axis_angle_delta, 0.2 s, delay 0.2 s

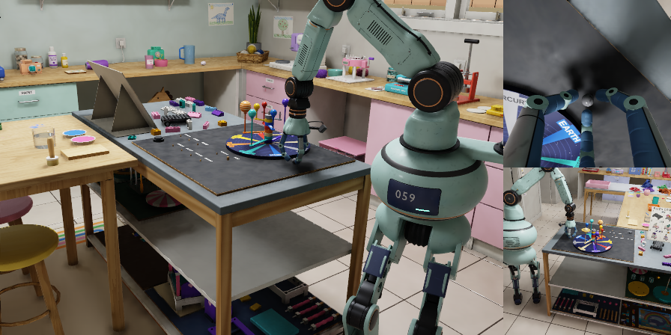R -85 -447 791, 0 0 -100, 98 -22 0, 31, tips 0 -23 146, 20 12 146, -21 12 146. Base. Camera 1372 286 1331, -80 -50 -34, -54 84 2

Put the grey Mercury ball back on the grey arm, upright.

position: 0.0 0.0 -0.4; rotation: -0.97 0.03 -0.23 0.1; gripper: 3.0; thumb: 0.0 0.2 0.0; index: -0.2 -0.1 0.0; middle: 0.2 -0.1 0.0
